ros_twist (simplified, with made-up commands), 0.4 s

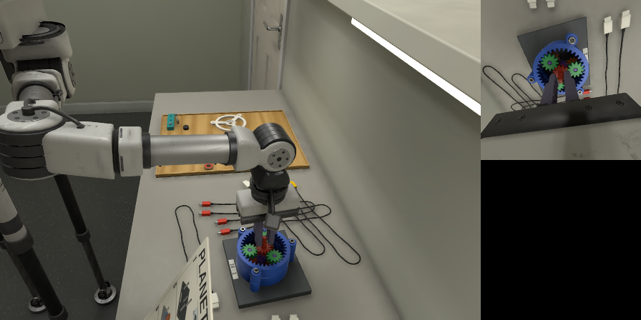R 703 -334 97, 0 -1 -100, -99 -12 0, 14. Base. Camera 587 -802 641, 11 80 -59, 99 -12 2

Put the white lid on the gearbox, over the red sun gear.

twist: {linear: {x: -0.004, y: 0.047, z: 0.066}, angular: {x: 0.00, y: 0.00, z: 0.11}}
gripper: {position: 0.014}
cmd_vel: {linear: {x: 0.000, y: 0.000}, angular: {z: 0.000}}
